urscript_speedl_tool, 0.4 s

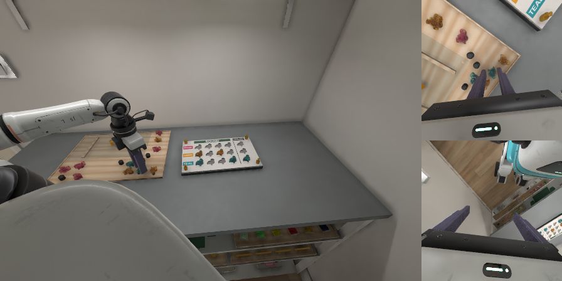R 321 104 -81, 0 100 0, -73 0 68, 128. L -269 460 407, -1 100 0, 73 0 -68, 33. Base. Head 43 39. Camera 487, 0 63 78, 100 0 0

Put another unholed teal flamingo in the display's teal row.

speedl(in_tool([0.000, 0.000, 0.000, 0.00, 0.00, 0.00]), a=5) # right
rq_move(0) # right
speedl(in_tool([0.000, 0.001, 0.004, 0.00, 0.00, 0.00]), a=5) # left
rq_move(255) # left
set_base([0.000, 0.000, 0.000])
set_head([0.00, 0.00])
